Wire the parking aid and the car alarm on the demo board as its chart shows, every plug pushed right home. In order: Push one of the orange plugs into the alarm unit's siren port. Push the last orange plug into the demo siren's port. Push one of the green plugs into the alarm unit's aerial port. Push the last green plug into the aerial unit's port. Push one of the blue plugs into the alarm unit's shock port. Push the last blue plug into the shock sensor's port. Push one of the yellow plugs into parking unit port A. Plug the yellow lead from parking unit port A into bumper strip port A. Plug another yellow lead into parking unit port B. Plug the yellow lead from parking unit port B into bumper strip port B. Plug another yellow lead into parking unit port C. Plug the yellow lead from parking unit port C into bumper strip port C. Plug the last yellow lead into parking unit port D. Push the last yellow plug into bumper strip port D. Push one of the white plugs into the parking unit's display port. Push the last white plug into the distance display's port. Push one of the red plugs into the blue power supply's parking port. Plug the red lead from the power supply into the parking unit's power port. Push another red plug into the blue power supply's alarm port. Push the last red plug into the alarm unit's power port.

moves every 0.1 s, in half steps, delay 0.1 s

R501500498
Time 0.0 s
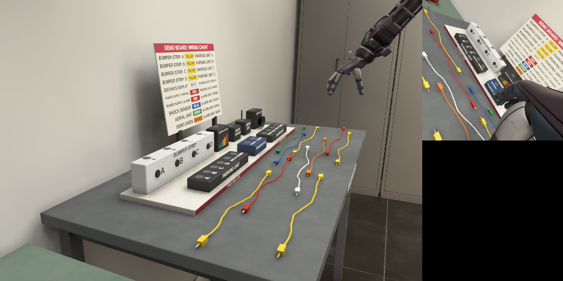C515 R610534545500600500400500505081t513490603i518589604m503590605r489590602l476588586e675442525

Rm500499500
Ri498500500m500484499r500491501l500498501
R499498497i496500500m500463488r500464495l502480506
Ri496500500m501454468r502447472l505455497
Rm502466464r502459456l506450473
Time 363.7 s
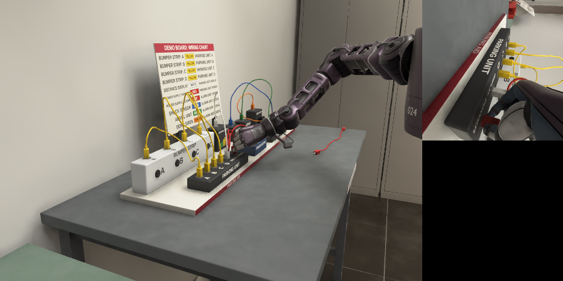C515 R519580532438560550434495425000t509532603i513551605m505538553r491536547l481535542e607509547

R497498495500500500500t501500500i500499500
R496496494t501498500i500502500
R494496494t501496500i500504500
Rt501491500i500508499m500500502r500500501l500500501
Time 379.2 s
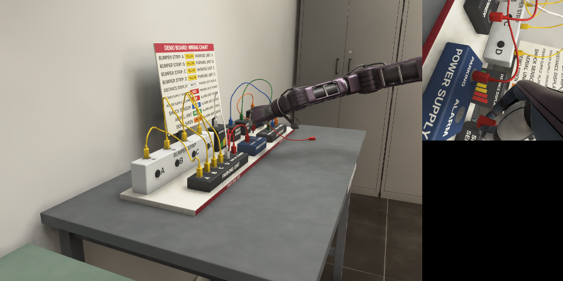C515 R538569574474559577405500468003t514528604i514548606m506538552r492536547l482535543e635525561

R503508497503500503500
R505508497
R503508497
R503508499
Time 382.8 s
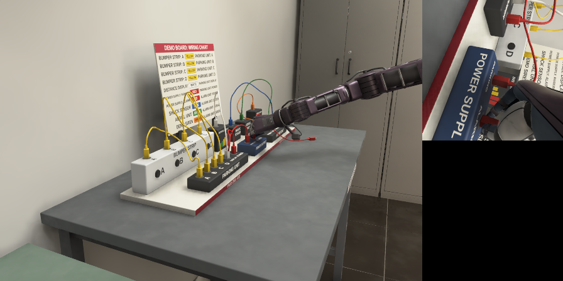C515 R539577574472557578405498468000t512531603i513550606m506538553r492536547l482535543e635529559

R497496497500500500500t502510496i502487495
R497496497t500499500i500501500
R497496497t500498500i500503500
Rt500496500i500505500
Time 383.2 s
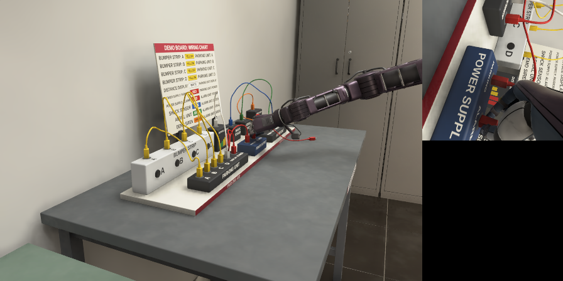C515 R539577574472557578405498468002t512529604i513550606m506538553r492536547l482535543e635529559

R499494496t500491500i499510499m500499503r500500501l500500501
R505482485t500490500i499508499m500498504r500498505l501498505
R511464472t501494501i500504500m500499505r500499504l500499503
R514442465500506500500t500499500m500500505
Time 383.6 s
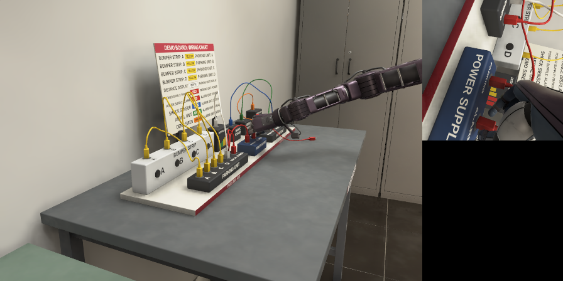C515 R539575573472557578405498468015t512520604i512559605m506536556r492535549l482534545e635529559

R520424464497514501500t500501500i500499500m500501505r500500502l500500501
R540428475496526501500t500501500
R563444487493532502500
R580464499491532503500r500500502l500500501
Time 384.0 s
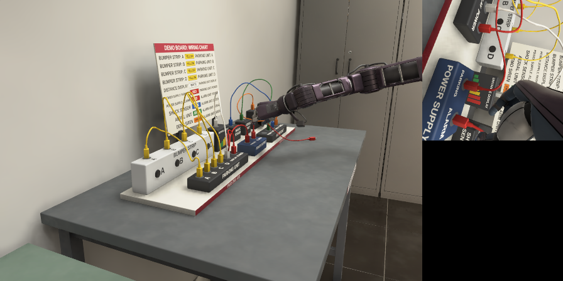C515 R544562566479558579403497477016t512519604i513559605m506537561r492535553l482533547e637524562

R590480508489530503500l500500501
R590492521484526503500r500499502l501499503
R588498533482524505500
R582502544482526503500
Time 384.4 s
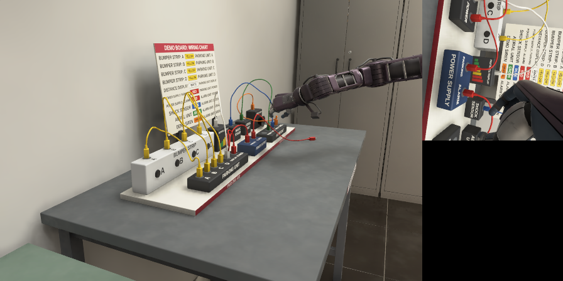C515 R561558568494564576400493497016t512519604i512559605m506537562r492534555l482533549e646519567

R577506555485530501500
R568510562487534502500
R562512567487536500500
R557514571489538501500
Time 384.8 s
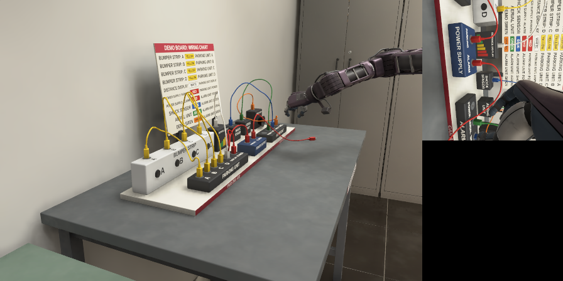C515 R578559579506572569402492518016t512519604i512559605m506537562r492534555l483532550e657511572

R554514572492538499500
R554514572492540499500
R553514570492540499500
R545510557494532500500
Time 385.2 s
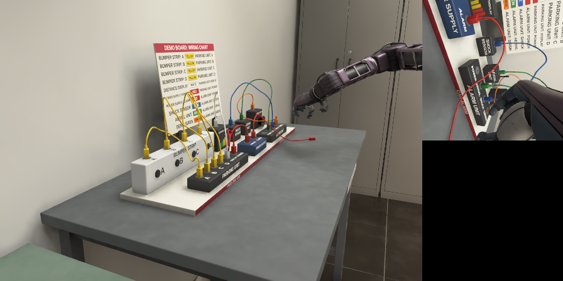C515 R590562594524577559411494545016t512519604i512559605m506537562r492534555l483532550e662506573

R534508543496526499500
R528506537498522499500
R526508536498520499500
R526508536499520497500
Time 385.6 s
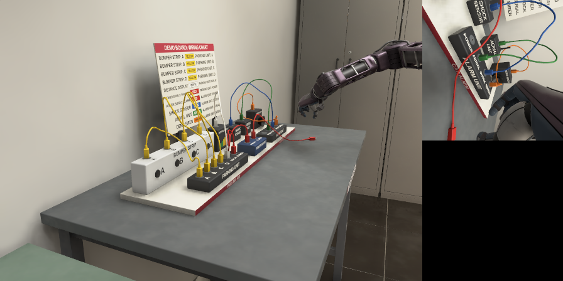C515 R598565604535579549422496562016t512519604i512559605m506537562r492534555l483532550e664504573

R529508535499522497500
R527508534499522497500
R527508534499524497500
R525510533501524496500
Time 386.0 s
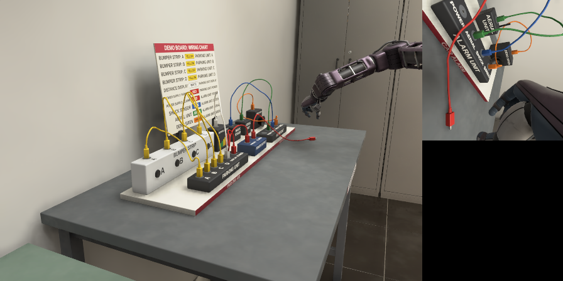C515 R604567612544579542432498574016t512519604i512559605m506537562r492534555l483532550e664505573

R525514533501526496500
R525518533502526494500
R525520533502526494500
R522538530500530494500
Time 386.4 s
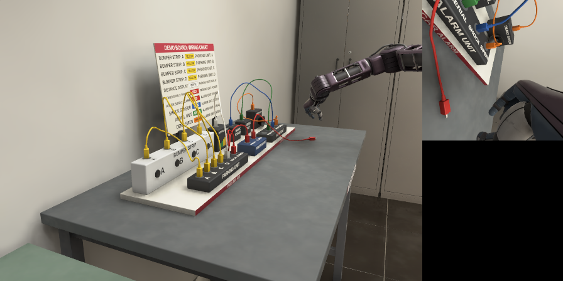C515 R610570619553578533447500585016t512519604i512559605m506537562r492534555l483532550e661508573

R519556527497532495500
R510560514497522497500e461542483
R503548503
R501526498
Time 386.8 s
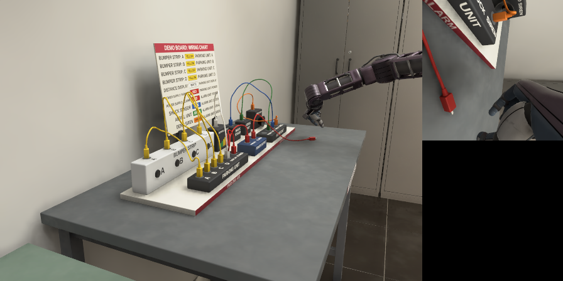C515 R614578624561576521464503593016t512519604i512559605m506537562r492534555l483532550e654517570

hold
hold
hold
hold
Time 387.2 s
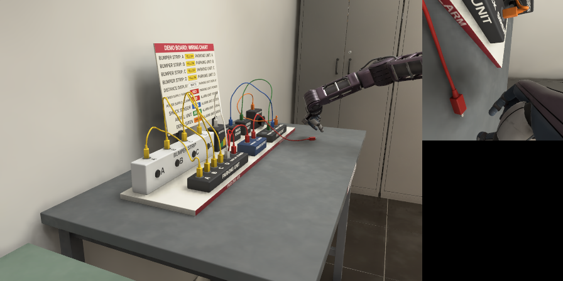C515 R614583624561576520465503594016t512519604i512559605m506537562r492534555l483532550e652518570

R484500491500512500500
R468500483500522500500e443520475
R457500477500516500500e437512473
R459496478502506501500e454502479
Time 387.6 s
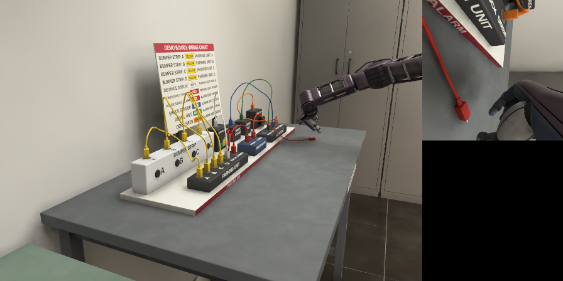C515 R610584622563577514474503597016t512519604i512559605m506537562r492534555l483532550e647521567

R478498484
R494498494
hold
hold
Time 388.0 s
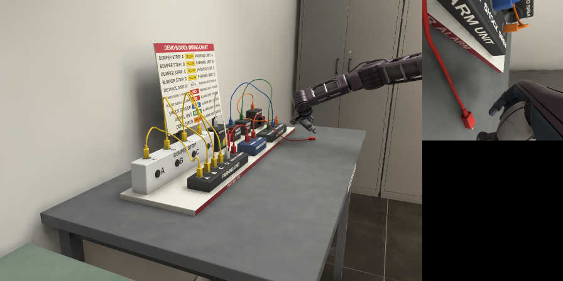C515 R605584620563576514475503597016t512519604i512559605m506537562r492534555l483532550e641521565

hold
R501518496
R503536497
R503538499
R501528498
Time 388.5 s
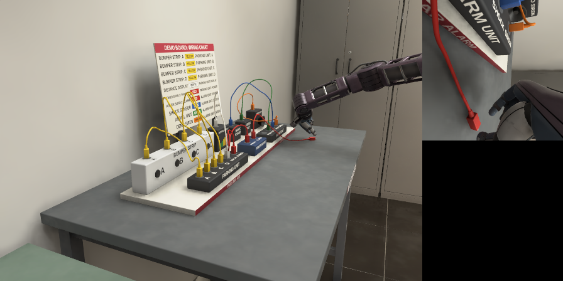C515 R605587620563576514475503597016t512519604i512559605m506537562r492534555l483532550e639523563

R501514496
hold
hold
R501498498
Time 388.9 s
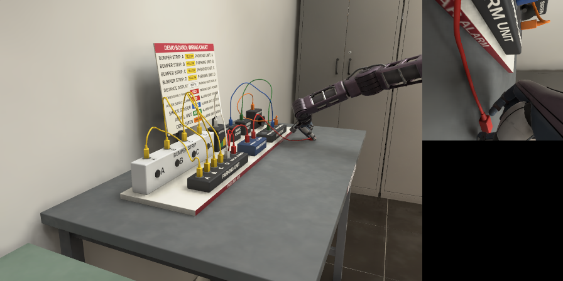C515 R605591620563576514475503597016t512519604i512559605m506537562r492534555l483532550e638526562

hold
hold
Rt500504500i500495500
R501500498
Rt500504500i500495500
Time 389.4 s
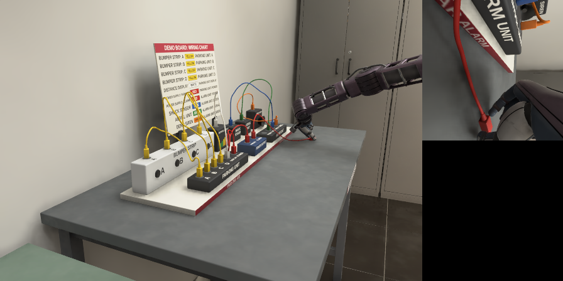C515 R605591620563576514475503597013t512521604i512557605m506537562r492534555l483532550e638526562

Rt500504500i500495500
Ri501495500
Rt500503500i501495500
Rt500504500i501495500
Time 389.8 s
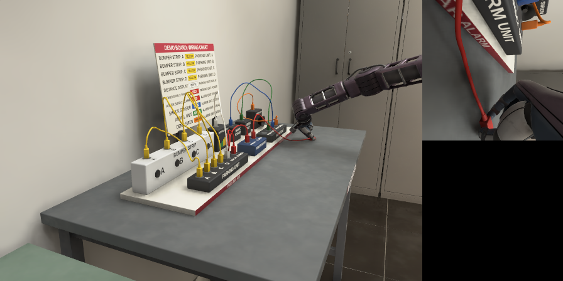C515 R605592620563576514475503597006t513525604i513551605m506537562r492534555l483532550e638526562

Rt500504500i500495500
Rt500503499i500496498l500501499
Rt501507498i501492497m500500499r500500498
Rt501508497m500500497l500500498
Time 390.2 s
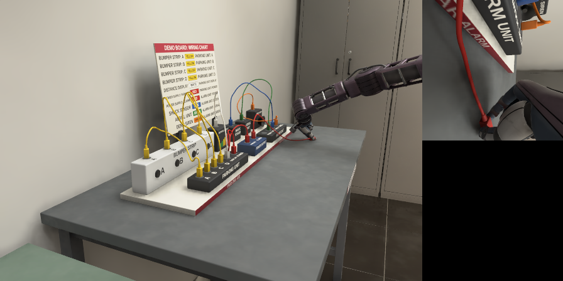C515 R605592620563576514475503597004t512526605i513549605m506537562r492534555l482533550e638526562

Rt501505499i501496499r500500497l500500498
Rm500500497l500500498
Rm500500497r500500498l500500498
hold
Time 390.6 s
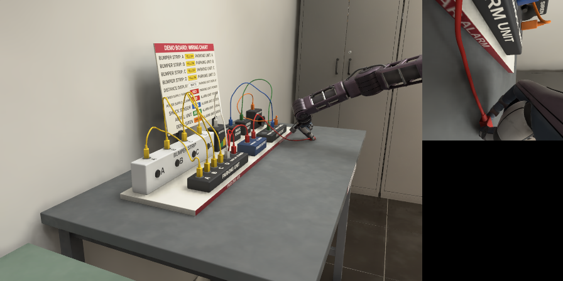C515 R605592620563576514475503597004t513527604i514549606m506537559r492534552l482533548e638526562

hold
Rr499501499l500501499
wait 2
R501476498499500502500t501509497i501492497m500500499r500501499l500500499
R501452498500502506500i501490496m500500498r500501498l500501498
R503436499500504519500t501511497i502489496m500500498
